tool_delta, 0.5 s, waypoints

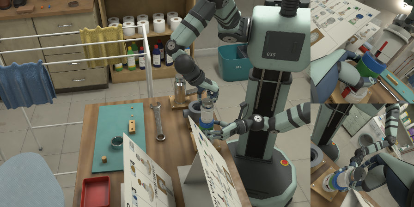R 163 726 920, -2 100 -1, 100 2 9, 28, tips 12 10 105, 12 64 105, 5 38 53, -9 36 47. L 166 858 911, -91 8 40, 40 2 91, 51, tips 16 -8 105, 20 -73 107, 6 -72 105, -9 -37 47. Base. Camera 950, -3 62 78, 100 6 0

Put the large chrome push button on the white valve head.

R499498500500500500505t500496500i500504500m500500500r500500500 L492500501500499498485t499461488i498511500m498523494r500500500 B500500500
